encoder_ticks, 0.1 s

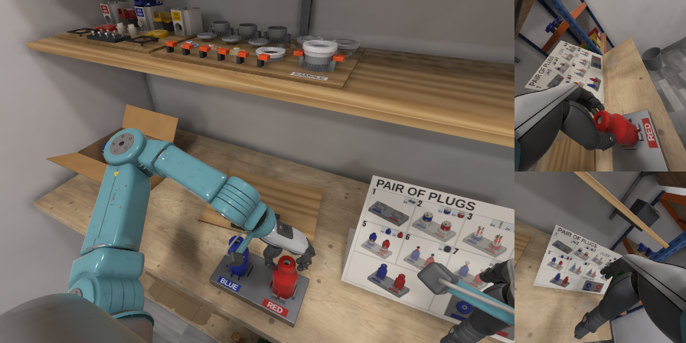R joints 116 21 -51 100 70 -113 66, 491 -74 342, 9 11 -99, 99 6 10, 96, tips 15 -12 123, 21 106 124, 4 106 125. L joints 138 63 -108 136 88 -61 45, 415 176 148, 0 1 -100, -85 53 1, 48, tips 15 -15 124, 21 -78 125, 4 -78 125. Torso joints 246. Base. Camera 202 -31 668, 42 64 -65, 84 -55 0
3367,2288,1464,3180,2847,762,2801,96,15,-12,123,21,106,124,4,106,125,3622,2763,816,3599,3049,1349,2559,48,15,-15,124,21,-78,125,4,-78,125,246,0,0,2048

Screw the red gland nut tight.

3365,2289,1464,3181,2847,764,2801,96,15,-12,123,21,106,124,4,106,125,3661,2670,798,3640,2954,1211,2966,48,15,-16,124,21,-79,125,4,-78,125,246,0,0,2048
